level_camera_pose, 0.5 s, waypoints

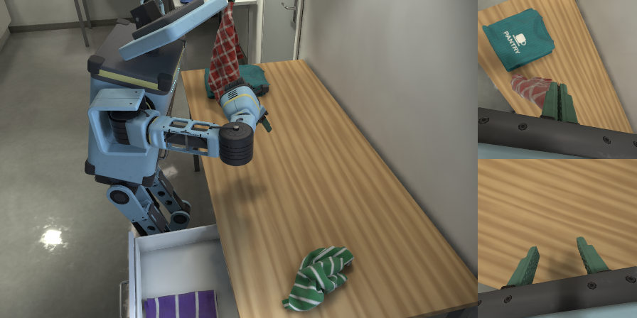R 90 851 1223, 44 86 24, 67 -13 -73, 61. L -31 560 1755, 38 89 24, 84 -22 -50, 3. Base. Camera 1893, 0 64 77, 100 0 0
R522713556544586524567487427061 L492640689538589524584478450003 B500500500

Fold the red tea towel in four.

R522712556544586524567487427061 L503656687546588511572470438004
